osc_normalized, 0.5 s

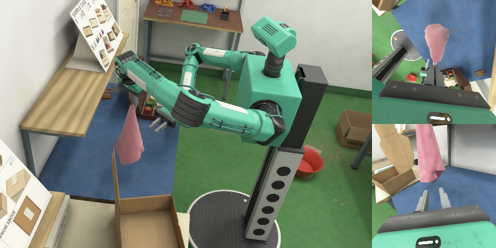R 522 13 931, 59 77 -25, 79 -61 1, 28. L 602 124 1149, -14 -21 -97, 82 -57 0, 2. Base. Camera 417 1350 2007, -3 -79 -61, -99 -6 13

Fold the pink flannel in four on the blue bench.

[0.000, 0.000, 0.000, 0.000, 0.000, 0.000, 0.50, 0.000, 0.000, 0.000, 0.000, 0.000, 0.000, 0.95, 0.000, 0.000, 0.000]
